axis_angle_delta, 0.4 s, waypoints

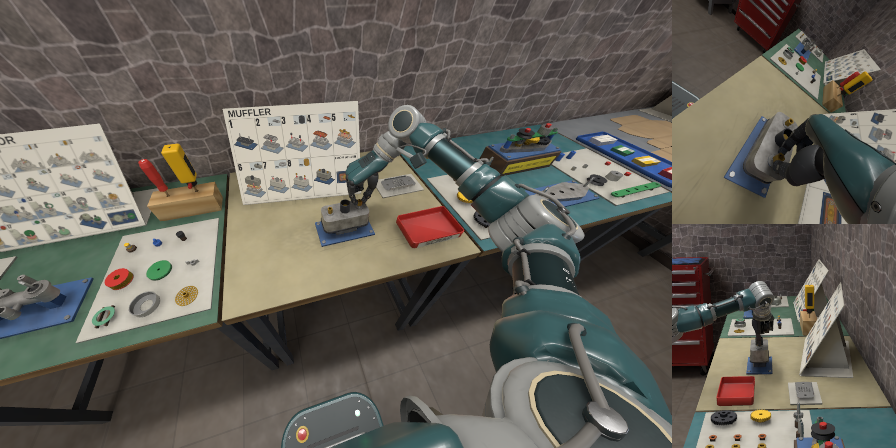R 560 -219 114, 1 0 -100, 2 100 0, 1, tips 15 36 125, 16 58 125, 7 45 63, -10 43 56, -22 41 51. Base. Head -16 49. Camera 129 -26 547, 63 -18 -75, -28 -96 0

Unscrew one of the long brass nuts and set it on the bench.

position: -0.2 0.2 4.8; rotation: 0.01 0.02 -1.00 2.2; gripper: 0.0; thumb: 0.1 1.5 -0.5; index: 0.2 -1.4 -0.5; middle: 0.0 0.0 0.0; ring: 0.0 0.0 0.0; little: 0.0 0.0 0.0
head: 0.1 0.0
